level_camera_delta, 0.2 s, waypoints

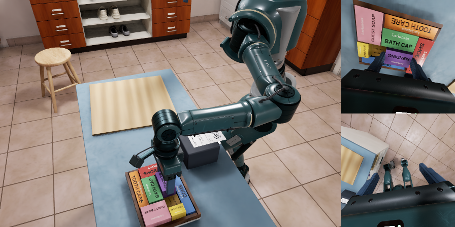R 103 395 1309, 0 100 0, 47 0 88, 110. L -5 639 459, 0 100 -1, -35 0 94, 66. Base. Camera 1560, 1 65 76, 100 -1 0

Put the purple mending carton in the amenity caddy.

R500500500 L500500500501502500510 B500500500
